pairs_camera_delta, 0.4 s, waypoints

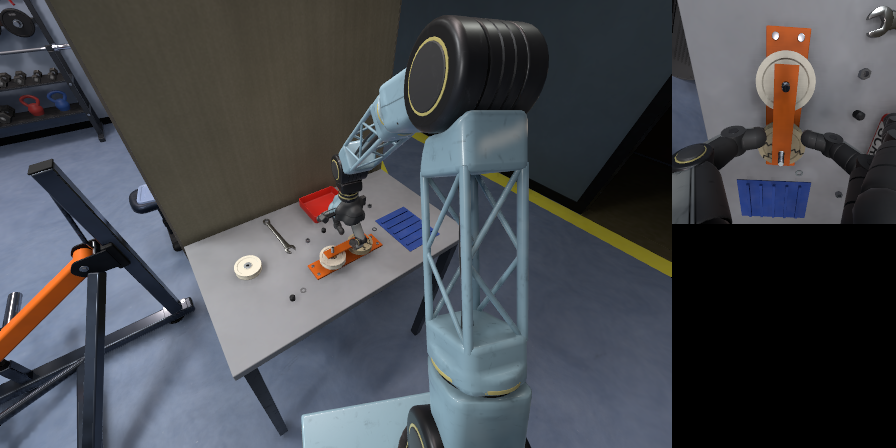R 37 48 966, 0 73 68, -56 -56 61, 42, tips 0 -34 158, 30 125 157, 0 31 160, -30 125 157. Camera 789, 0 -73 -69

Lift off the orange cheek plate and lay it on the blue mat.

position x=+0 y=+27 z=+27 rotation rx=+0.5 ry=+0.3 rz=+0.4 grip=-1 thumb thumb_x=+0 thumb_y=+1 thumb_z=+0 index index_x=+0 index_y=+0 index_z=+1 middle middle_x=+0 middle_y=+0 middle_z=+0 ring ring_x=+0 ring_y=-1 ring_z=+0
